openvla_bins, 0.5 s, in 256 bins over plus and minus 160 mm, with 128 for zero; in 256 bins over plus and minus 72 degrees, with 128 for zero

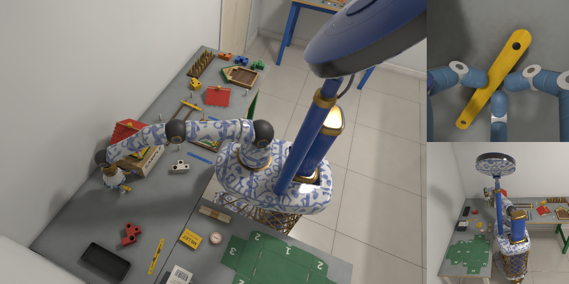R -451 218 1277, -3 61 79, -33 74 -58, 17, tips 0 -20 133, 12 8 132, -11 8 132. Base. Camera 1183, 3 -60 -80

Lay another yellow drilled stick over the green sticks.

197 149 78 128 130 130 3 128 128 128 128 128 128 128 128 128 128 128 128
